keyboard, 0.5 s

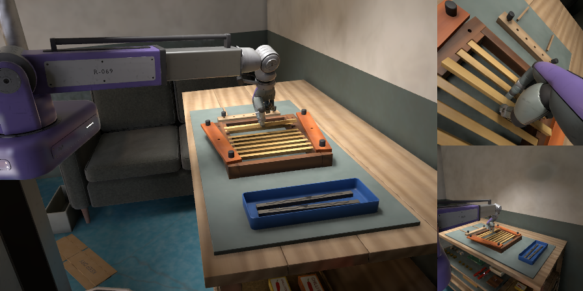R 114 442 1144, 6 96 -27, -10 28 96, 0, tips 15 35 122, 16 59 122, 7 32 70, -8 29 65, -16 31 57. Base. Camera 521, -3 41 91, 100 7 0

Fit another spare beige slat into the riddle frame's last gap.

> a2 f9
